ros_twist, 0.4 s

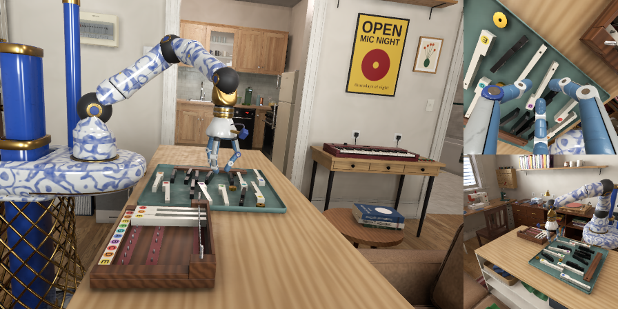R 477 -233 975, 0 -1 -100, -100 -9 1, 30, tips 0 -23 147, 20 11 146, -20 11 146. Base. Camera 383 -1099 1209, 14 97 -22, 99 -13 8

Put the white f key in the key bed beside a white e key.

twist: {linear: {x: 0.045, y: 0.072, z: -0.104}, angular: {x: -0.01, y: 0.00, z: -0.23}}
gripper: {position: 0.030}
thumb: {thumb_x: 0.000, thumb_y: 0.000, thumb_z: 0.000}
index: {index_x: 0.000, index_y: 0.000, index_z: 0.000}
middle: {middle_x: 0.000, middle_y: 0.000, middle_z: 0.000}
cmd_vel: {linear: {x: 0.000, y: 0.000}, angular: {z: 0.000}}
